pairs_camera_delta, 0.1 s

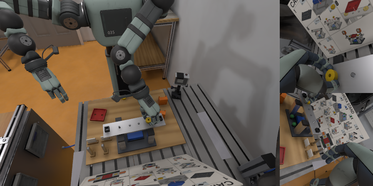R -304 8 544, 0 66 75, 67 56 -48, 44, tips 12 11 105, 20 68 106, 6 68 105, -8 34 55. L 35 108 567, 1 66 75, -74 -50 45, 20, tips 13 -23 104, 20 -56 105, 5 -56 105, -9 -34 55. Base. Camera 635, 0 -66 -75

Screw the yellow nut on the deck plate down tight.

R: position x=+1 y=-1 z=+0 rotation rx=+0.0 ry=-0.1 rz=+0.0 grip=+1 thumb thumb_x=+0 thumb_y=+0 thumb_z=+0 index index_x=+0 index_y=+0 index_z=+0 middle middle_x=+0 middle_y=+0 middle_z=+0 ring ring_x=+0 ring_y=+0 ring_z=+0 | L: position x=+1 y=+0 z=+1 rotation rx=+0.6 ry=+6.9 rz=+7.9 grip=-15 thumb thumb_x=+1 thumb_y=-15 thumb_z=-4 index index_x=-1 index_y=+7 index_z=-2 middle middle_x=-1 middle_y=+8 middle_z=-3 ring ring_x=+0 ring_y=+0 ring_z=-2 | base forward=+0 left=+0 turn_left=+0.0
